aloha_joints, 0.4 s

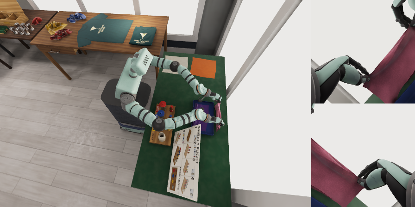R joints 109 56 -87 69 45 -47 91, 842 -236 116, 55 -5 -84, 83 -7 55, 0, tips 13 37 102, 18 48 105, 3 48 104. L joints 115 19 -84 42 48 -50 88, 835 -43 116, 55 -5 -84, -83 8 -55, 0, tips 14 -34 105, 18 -45 105, 2 -38 105. Torso joints 88. Base. Camera 517 -686 1129, -16 46 -87, 98 21 -6
[2.005, 0.334, -1.471, 0.737, 0.831, -0.879, 1.531, 0.00, 0.014, -0.034, 0.105, 0.018, -0.045, 0.105, 0.002, -0.038, 0.105, 1.896, 0.985, -1.523, 1.197, 0.782, -0.817, 1.587, 0.00, 0.013, 0.037, 0.102, 0.018, 0.048, 0.105, 0.003, 0.048, 0.104, 0.088, 0.000, 0.000, 0.000]

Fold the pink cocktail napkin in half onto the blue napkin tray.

[1.970, 0.391, -1.466, 0.894, 0.772, -0.966, 1.648, 0.00, 0.014, -0.052, 0.097, 0.017, -0.034, 0.101, 0.004, -0.033, 0.102, 1.849, 0.997, -1.509, 1.242, 0.718, -0.827, 1.644, 0.00, 0.015, 0.047, 0.098, 0.017, 0.039, 0.101, 0.003, 0.046, 0.103, 0.089, 0.000, 0.000, 0.000]
